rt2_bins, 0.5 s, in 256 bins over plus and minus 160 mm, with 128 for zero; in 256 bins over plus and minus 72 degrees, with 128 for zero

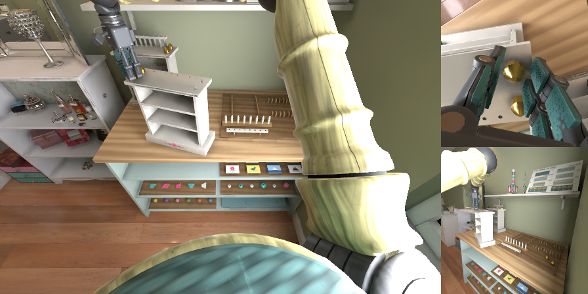R 844 -5 332, 0 0 -100, 93 37 0, 33. Base. Camera 123 -34 615, 63 -29 -73, -42 -91 0

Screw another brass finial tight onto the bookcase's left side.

0 128 128 129 128 128 221 216 128 128 128
